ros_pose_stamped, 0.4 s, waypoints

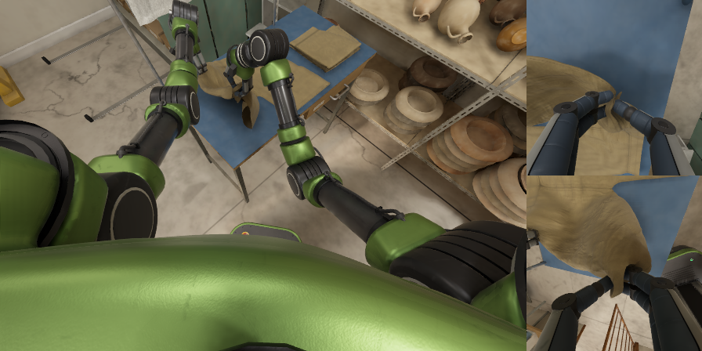R 590 184 1016, 8 24 -97, -43 -87 -25, 0, tips 0 -7 141, 12 9 145, -12 9 144. L 774 401 909, -6 -8 -99, 67 74 -10, 0, tips 0 6 141, 12 -10 145, -12 -11 145. Base. Camera 91 11 1549, 35 6 -94, 16 -99 0
right_pose: {position: {x: 0.5904, y: 0.1841, z: 1.0161}, orientation: {x: -0.966, y: 0.224, z: -0.012, w: 0.125}}
right_gripper: {position: 0.0000}
right_thumb: {thumb_x: 0.0000, thumb_y: -0.0066, thumb_z: 0.1413}
right_index: {index_x: 0.0115, index_y: 0.0087, index_z: 0.1448}
right_middle: {middle_x: -0.0115, middle_y: 0.0088, middle_z: 0.1445}
left_pose: {position: {x: 0.7739, y: 0.4010, z: 0.9089}, orientation: {x: -0.360, y: -0.931, z: 0.051, w: 0.013}}
left_gripper: {position: 0.0000}
left_thumb: {thumb_x: 0.0000, thumb_y: 0.0056, thumb_z: 0.1412}
left_index: {index_x: 0.0115, index_y: -0.0097, index_z: 0.1449}
left_middle: {middle_x: -0.0115, middle_y: -0.0108, middle_z: 0.1453}
base: {forward: 0.0000, left: 0.0000, turn_left: 0.000}

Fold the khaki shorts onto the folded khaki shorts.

right_pose: {position: {x: 0.5995, y: 0.1775, z: 1.0321}, orientation: {x: -0.966, y: 0.223, z: -0.012, w: 0.130}}
right_thumb: {thumb_x: 0.0000, thumb_y: 0.0081, thumb_z: 0.1338}
right_index: {index_x: 0.0115, index_y: -0.0052, index_z: 0.1383}
right_middle: {middle_x: -0.0115, middle_y: -0.0057, middle_z: 0.1378}
left_pose: {position: {x: 0.7734, y: 0.4004, z: 0.9097}, orientation: {x: -0.360, y: -0.932, z: 0.047, w: 0.015}}
left_thumb: {thumb_x: 0.0000, thumb_y: -0.0084, thumb_z: 0.1338}
left_index: {index_x: 0.0115, index_y: 0.0060, index_z: 0.1379}
left_middle: {middle_x: -0.0115, middle_y: 0.0047, middle_z: 0.1378}
base: {forward: 0.0003, left: -0.0002, turn_left: 0.000}
